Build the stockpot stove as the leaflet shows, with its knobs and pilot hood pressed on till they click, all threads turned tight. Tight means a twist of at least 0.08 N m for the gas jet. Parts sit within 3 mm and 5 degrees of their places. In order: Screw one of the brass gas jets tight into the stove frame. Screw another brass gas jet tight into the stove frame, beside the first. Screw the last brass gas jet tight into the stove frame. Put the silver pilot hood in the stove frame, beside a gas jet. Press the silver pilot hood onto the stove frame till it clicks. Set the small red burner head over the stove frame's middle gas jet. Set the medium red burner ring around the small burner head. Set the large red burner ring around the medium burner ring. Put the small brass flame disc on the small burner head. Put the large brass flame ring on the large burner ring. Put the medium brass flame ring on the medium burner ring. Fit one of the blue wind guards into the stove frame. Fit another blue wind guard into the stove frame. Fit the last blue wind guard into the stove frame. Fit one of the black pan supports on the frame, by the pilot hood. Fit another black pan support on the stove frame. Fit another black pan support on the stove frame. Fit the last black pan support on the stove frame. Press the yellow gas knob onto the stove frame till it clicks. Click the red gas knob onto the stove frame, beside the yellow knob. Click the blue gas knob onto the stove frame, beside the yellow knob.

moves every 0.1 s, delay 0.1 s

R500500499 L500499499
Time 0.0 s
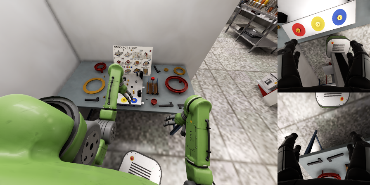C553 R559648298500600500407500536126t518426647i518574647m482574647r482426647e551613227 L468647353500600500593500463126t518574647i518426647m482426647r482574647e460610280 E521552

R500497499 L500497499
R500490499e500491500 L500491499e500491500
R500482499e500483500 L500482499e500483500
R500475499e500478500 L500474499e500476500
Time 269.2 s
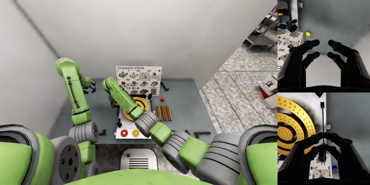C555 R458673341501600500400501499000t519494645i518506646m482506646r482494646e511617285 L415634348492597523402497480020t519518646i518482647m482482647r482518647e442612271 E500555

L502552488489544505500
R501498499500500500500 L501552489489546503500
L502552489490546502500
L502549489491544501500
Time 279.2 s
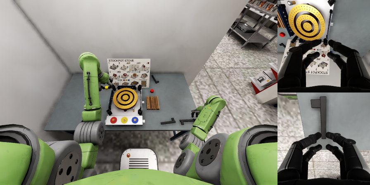C556 R617691320500600500496500600010t518487647i518513647m482513647r482487647e566634262 L443628355498596527400500493020t519518646i518482647m482482647r482518647e449608272 E500555

hold
hold
hold
R500499499t500494500i500506500m500506500r500495500
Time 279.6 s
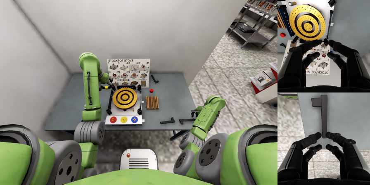C555 R617691321500600500496500600010t518487647i518513647m482513647r482487647e566634263 L443628356498596527400500493020t519518646i518482647m482482647r482518647e448608273 E500555

R501499499501500500500t500489500i500511500m500511500r500489500
Rt500488500i500512500m500512500r500488500
hold
hold
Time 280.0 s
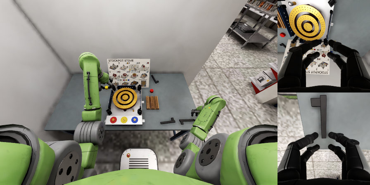C555 R617691321500600500496500600024t518479647i518520647m482520647r482481647e566634263 L443628355498596527400500493020t519518646i518482647m482482647r482518647e448608272 E500555

hold
R497510500
R495521500
R495528499
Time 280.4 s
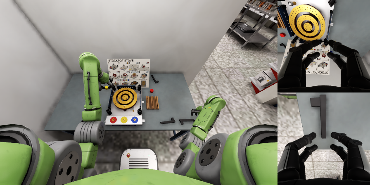C555 R617692321500600500496500600036t518474647i518526647m482526647r482475647e566634263 L443628356498596527400500493020t519518646i518482647m482482647r482518647e448608272 E500555

R497527499500501500500
R498523499
R499517499
R499508499
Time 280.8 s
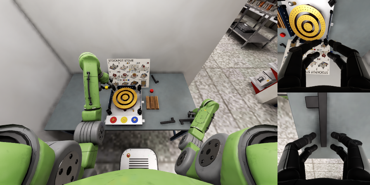C555 R616704321500600500497500600036t518474647i518526647m482526647r482474647e566637263 L443628356498596527400500493020t519518646i518482647m482482647r482518647e448608272 E500555

R499502499
Rm500501500
Rr500499500
Rt500504500i500497500m500497500r500503500 Lt500503500i500497500m500497500r500503500
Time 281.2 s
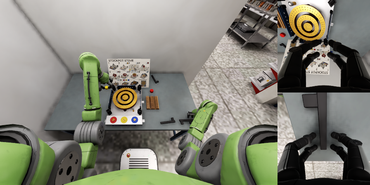C555 R616706322500600500497500600036t518474647i518526647m482525647r482475647e566637263 L443628356498596527400500493020t519518646i518482647m482482647r482518647e448608272 E500555

Rt500509500i500491500m500491500r500509500 Lt500506500i500494500m500494500r500506500
Rt500513500i500488500m500488500r500512500
Rt500512500i500488500m500488500r500512500
Rt500506497i500492497m500492497r500508497
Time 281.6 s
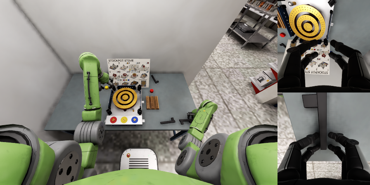C555 R616706322500600500497500600017t518484647i518517647m482517647r482483647e566637263 L443628356498596527400500493031t519524646i518477647m482477647r482523647e448608272 E500555

Rt500514492i500480490m500479489r500520490
Rt500524486i500467480m500467480r500532480
Rt500525486i500465479m500465479r500534479
R500497499i500466480 L501500498500500499500
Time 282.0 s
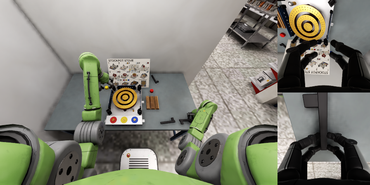C555 R615706321500600500497500600012t518486645i518514645m482514645r482486645e565637263 L443628356498596527400500493032t519524646i518476647m482476647r482524647e448608272 E500555

R499489499500499500500m500466480r500533480 L511504495499501494500e500503500
R495479501500497500500e500498501 L523510493498502488500e500505498
R479474509501489502500e495497501 L538517490496504481500e500506494
R461474516501481505500 L549521488495505475500
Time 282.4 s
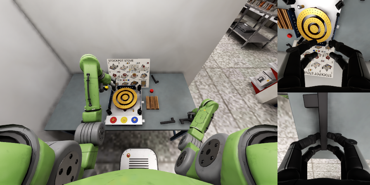C555 R614701322500600500494500600012t518487645i518514645m482514645r482487645e565637262 L450631354509596525401511495032t519524646i518476647m482476647r482524647e448609271 E500555

R449474521501474507500 L554523487494505472500
R445473523501472507500 L555526487494505470500
R443472524502471507500 L557526487495506470500
R443472523503471507500 L557526487496505470500
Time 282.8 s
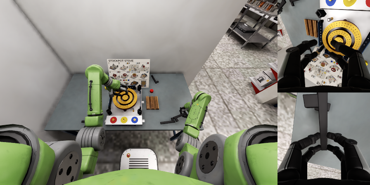C555 R593691331492600500459497591012t518487645i518514645m482514645r482487645e561635264 L474642349547587515412548499032t519524646i518476647m482476647r482524647e449613268 E500555

R443472523504470508500 L558526486496505470500
R443472523504471508500 L558526486496505470500
R443473524505471508500 L557526486496505470500
R443473524506471508500 L554525487497504471500
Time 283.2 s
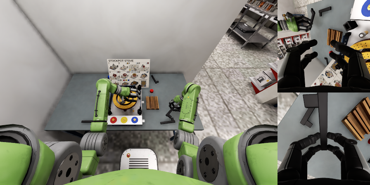C555 R570680340483598500426487566012t518487645i518514645m482514645r482487645e557632267 L499652344579561506438579501032t519524646i518476647m482476647r482524647e450621263 E500555

R443472524507471508500 L544521490498502476500
R444472524507472508500 L532515493498501483500
R444472523508472508500 L517508495499501491500
R447474521508473507500
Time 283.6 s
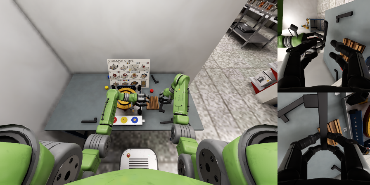C555 R547670350473596500408474530012t518487645i518514645m482514645r482487645e554628275 L517659340593536500464593499032t519524646i518476647m482476647r482524647e452628262 E500555

R456478517507478506500 L500500498501500499500
R468483512505485504500
R483490506503492503500
hold
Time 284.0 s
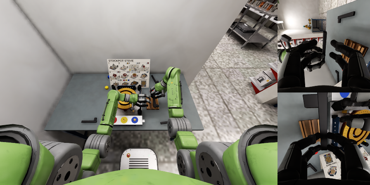C556 R530662357467594500406467501012t518487645i518514645m482514645r482487645e550624282 L517659339594534501466594500032t519524646i518476647m482476647r482524647e452628262 E500555

hold
hold
hold
hold
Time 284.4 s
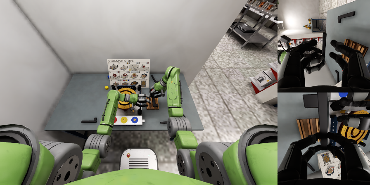C555 R530662357466594500406466500012t518487645i518514645m482514645r482487645e550624283 L517659340594534501466594500032t519524646i518476647m482476647r482524647e452628262 E500555

L512504500
Re499493502 L523508501501501500500
L527510501
L522507501
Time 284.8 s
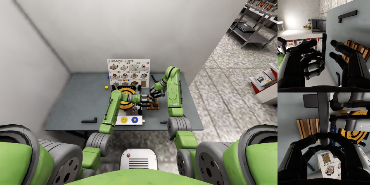C555 R530662357466594500406466500012t518487645i518514645m482514645r482487645e550623283 L523661340594534500466594501032t519524646i518476647m482476647r482524647e453629264 E500555

L513505499
hold
hold
hold
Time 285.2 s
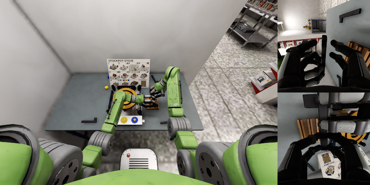C556 R530662357465594500406465500012t518487645i518514645m482514645r482487645e550623282 L528663340594534500466594501032t519524646i518476647m482476647r482524647e454629265 E500555

hold
L500499499
Lt500495500i500505500m500505500r500495500
L500499499
Lt500495500i500505500m500505500r500495500
